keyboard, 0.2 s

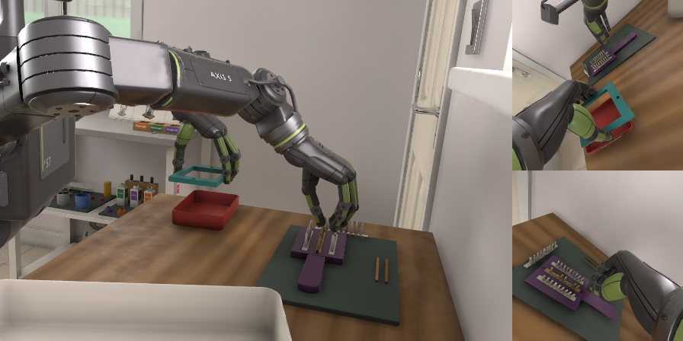R 132 255 751, 9 99 5, 99 -8 -13, 5, tips 15 37 124, 21 56 125, 4 57 126, -12 57 122, -28 59 110. L -85 238 916, 0 100 0, -97 0 25, 83, tips 16 1 125, 21 -98 125, 4 -98 125, -12 -97 122, -28 -93 107. Base. Camera 1137, 2 24 97, 100 -7 0

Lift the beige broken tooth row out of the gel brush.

R> d2 r1 w3 e5 j1 L> x15
